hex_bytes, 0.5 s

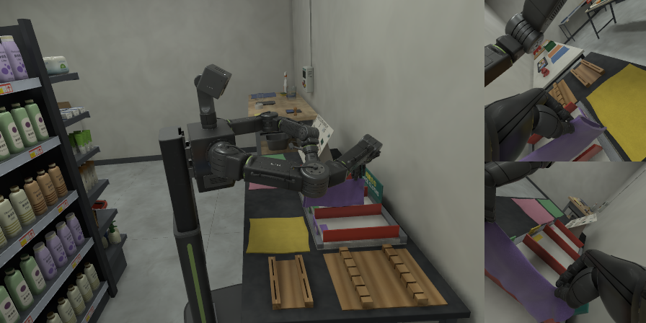R 417 570 1154, 0 100 4, 1 -4 100, 0, tips 13 27 104, 18 39 104, 4 38 104, -10 38 103, -23 40 92. L 232 569 1156, -1 100 -1, 2 1 100, 0, tips 11 -32 105, 18 -44 106, 3 -44 106, -11 -39 102, -24 -40 92. Base. Camera 782, -4 37 93, 100 10 0

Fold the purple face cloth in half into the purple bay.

7FF801800800800800FF28008008008008008008008008008008008008008008007FF801800800800800FFF80080080080080080080080080080080080080080080093929F813
